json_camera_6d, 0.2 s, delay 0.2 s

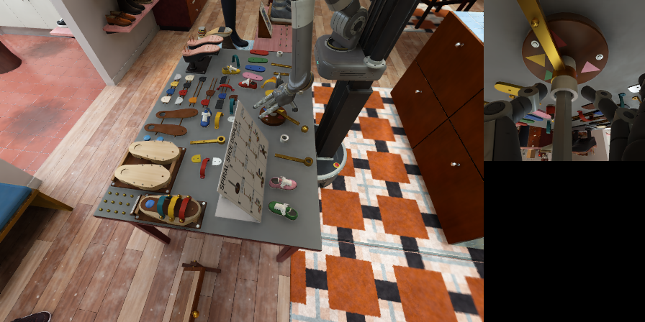R 183 -312 1113, -23 12 97, -86 43 -26, 52, tips 0 -39 176, 30 113 166, 0 37 178, -30 115 165. Base. Camera 858, -1 -55 -84
{"arm": {"position": [0.183, -0.312, 1.113], "rotation": [0.449, 0.893, -0.002, -0.862, 0.433, -0.262], "gripper": 0.052, "thumb": [0.000, -0.039, 0.176], "index": [0.030, 0.113, 0.166], "middle": [0.000, 0.037, 0.178], "ring": [-0.030, 0.115, 0.165]}, "base": [0.000, 0.000, 0.000]}

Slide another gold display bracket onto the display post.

{"arm": {"position": [0.192, -0.310, 1.078], "rotation": [0.457, 0.890, -0.001, -0.858, 0.440, -0.266], "gripper": 0.053, "thumb": [0.000, -0.039, 0.176], "index": [0.030, 0.124, 0.157], "middle": [0.000, 0.037, 0.178], "ring": [-0.030, 0.124, 0.157]}, "base": [0.000, 0.000, 0.000]}
